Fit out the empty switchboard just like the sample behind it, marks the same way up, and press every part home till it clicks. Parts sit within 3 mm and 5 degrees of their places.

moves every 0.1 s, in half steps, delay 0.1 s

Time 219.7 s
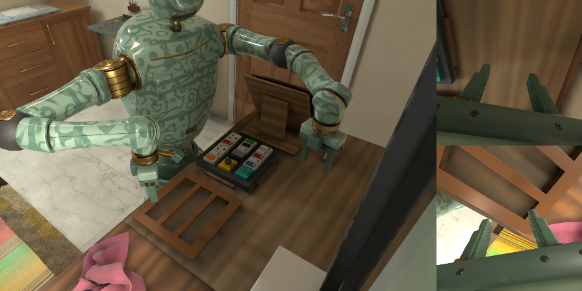C540 R448662389500600500517500401057e380601385 L562649401499600500568501427057e551593476

hold
hold
hold
hold
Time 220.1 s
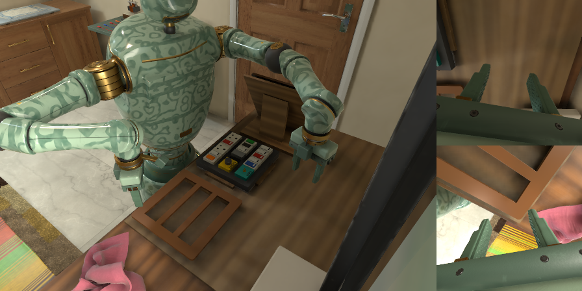C540 R442662387500600500514500401057e370601384 L557649395499600500566501425057e545593466

hold
hold
hold
hold
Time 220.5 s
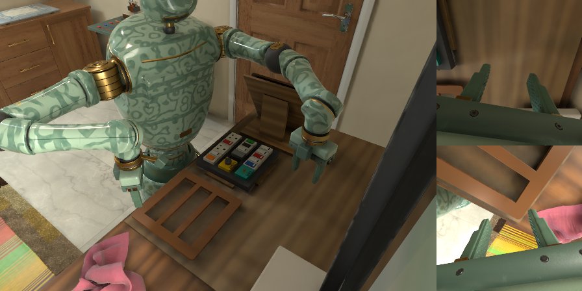C540 R442662386500600500514500401057e370601384 L557649395499600500566501425057e545593466

hold
L509502516503478497500
L523508533504454496500
L539514554506436495500
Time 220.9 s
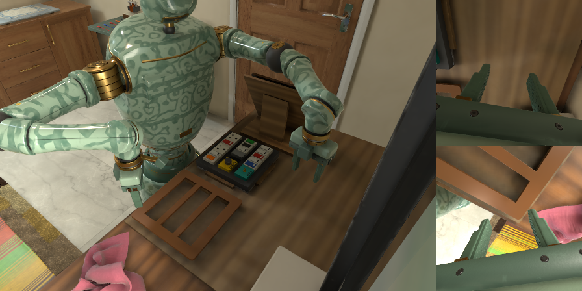C540 R442662386500600500514500401057e370601384 L558650397500600502574501432057e546593467

L551518570509428495500
L560522583511424498500
L563524589511422498500
L564524593513420499500
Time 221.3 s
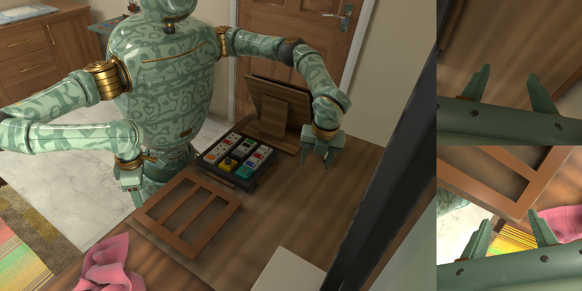C540 R442662386500600500514500401057e370601384 L570654411501600509598501479057e558592477

L563524592513422502500
L564526590513422502500
L563528589511422503500
L559530584511422506500
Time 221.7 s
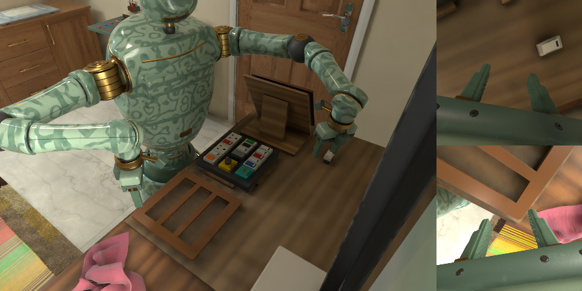C540 R442662386500600500514500401057e370601384 L584659430493598516593501536057e568594490

L555532577510426507500
L544532560508438506500
L529530544506454503500
L515524522503476503500
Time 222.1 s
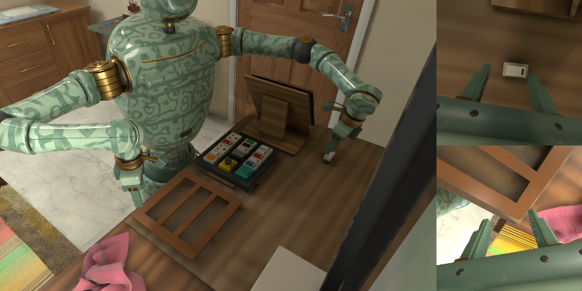C540 R442662386500600500514500401057e370601384 L595666444480597516565501576057e574600500

L505520509
L501510501500500500500
hold
L499498501
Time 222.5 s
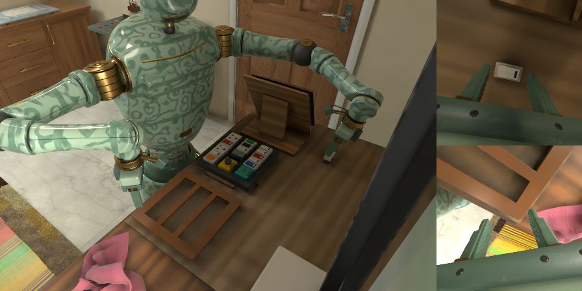C540 R442662386500600500514500401057e370601384 L596670446478596515559501581057e574603501

hold
hold
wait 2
L500512500
L500526500500500497500
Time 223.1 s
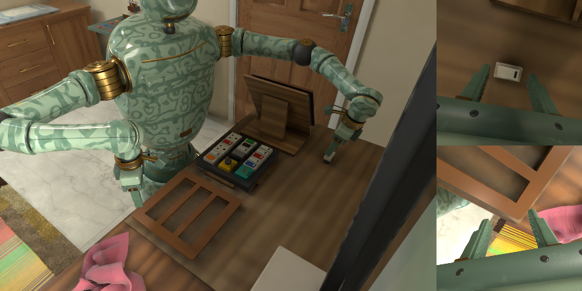C540 R442662386500600500514500401057e370601384 L596670446478596515559501580057e574603502

L499532501
L499528501
L499520501
L499512499
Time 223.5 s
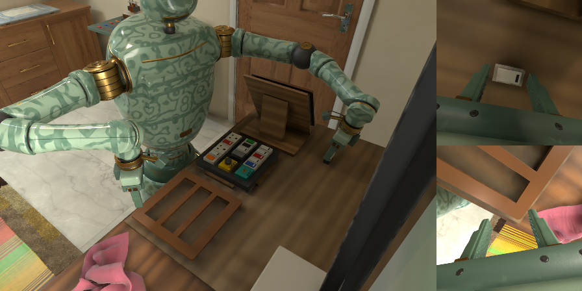C540 R442662386500600500514500401057e370601384 L596676446479597515559500580057e574606501

hold
hold
hold
L500498503500500500460
